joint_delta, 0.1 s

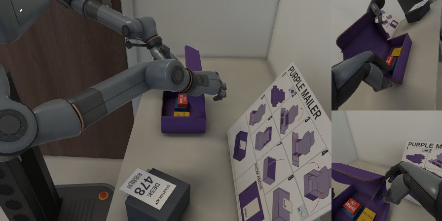R joints 19 40 -46 105 24 -33 68, 577 -43 946, 6 61 -79, 99 4 11, 45, tips 16 16 124, 26 77 125, 6 77 124, -15 78 121. L joints 1 51 -36 114 47 -37 -11, 471 168 856, 10 -9 -99, -65 75 -13, 22, tips 17 -27 123, 25 -68 125, 6 -63 122, -14 -68 121. Torso joints 769. Base. Camera 445 -753 1394, 2 81 -59, 100 -4 -2

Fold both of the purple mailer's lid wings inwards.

R508471496486481487506499t501502500i500499500m500499500r500499500 L506497492483514496495504t500500500i500500500m500491506r500500500 T499 B500500500
